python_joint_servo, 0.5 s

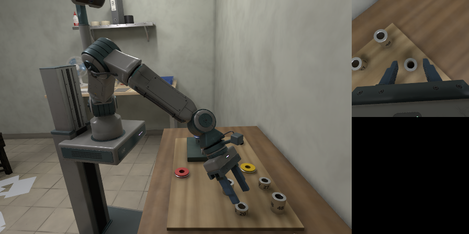R joints 55 52 42 93 98 -27 63, 670 -320 935, 51 -27 -81, -47 -88 1, 54. Torso joints 543. Camera 624 -803 1328, -24 91 -33, 97 24 -5
arm.servo_j([0.966, 0.901, 0.737, 1.615, 1.703, -0.469, 1.095])
arm.gripper.move(0.054)
torso.move(0.543)

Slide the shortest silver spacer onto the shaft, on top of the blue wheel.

arm.servo_j([0.941, 0.935, 0.704, 1.588, 1.650, -0.442, 1.141])
